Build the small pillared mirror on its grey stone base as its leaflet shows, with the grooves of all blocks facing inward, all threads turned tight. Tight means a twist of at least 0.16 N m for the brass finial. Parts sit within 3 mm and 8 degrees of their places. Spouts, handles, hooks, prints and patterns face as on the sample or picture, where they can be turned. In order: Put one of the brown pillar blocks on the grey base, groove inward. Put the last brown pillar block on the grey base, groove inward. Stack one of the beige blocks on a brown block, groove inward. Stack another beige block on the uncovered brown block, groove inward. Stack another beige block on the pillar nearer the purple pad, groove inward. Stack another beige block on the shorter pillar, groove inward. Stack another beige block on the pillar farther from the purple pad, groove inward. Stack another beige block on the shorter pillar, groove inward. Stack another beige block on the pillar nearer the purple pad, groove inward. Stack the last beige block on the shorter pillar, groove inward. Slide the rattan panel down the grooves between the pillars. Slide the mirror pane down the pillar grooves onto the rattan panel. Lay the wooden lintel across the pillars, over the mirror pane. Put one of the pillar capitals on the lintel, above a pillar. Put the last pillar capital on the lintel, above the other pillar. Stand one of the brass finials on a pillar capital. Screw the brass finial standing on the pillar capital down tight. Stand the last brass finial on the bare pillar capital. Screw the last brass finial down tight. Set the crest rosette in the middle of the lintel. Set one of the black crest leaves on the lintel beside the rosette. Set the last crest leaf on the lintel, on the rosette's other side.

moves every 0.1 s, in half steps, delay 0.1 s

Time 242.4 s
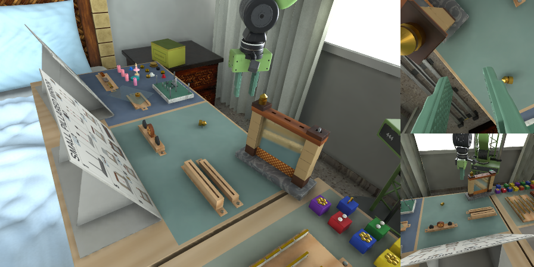C536 R541599433499600503406500467038e626457431

R449558553504440502500
R451558553504440502500
R451558555504442504500
R451558553504442504500
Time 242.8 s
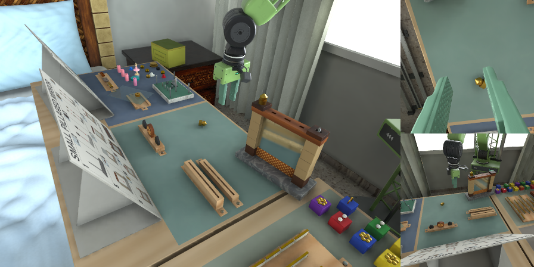C536 R529612445496600504430500429038e613466437

R451558553504442506500
R451558551502442506500
R455558547502444508500
R457560541504452508500
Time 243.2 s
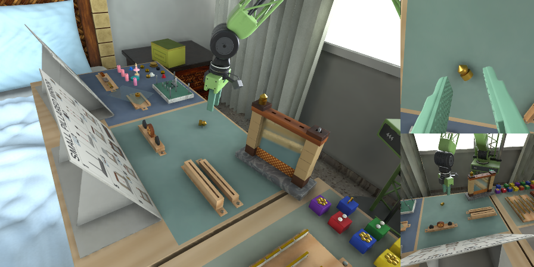C536 R519625456490599503467499406038e603476445

R464558532502460508500
R476548522502476506500
R488532512502490502500
R494516500
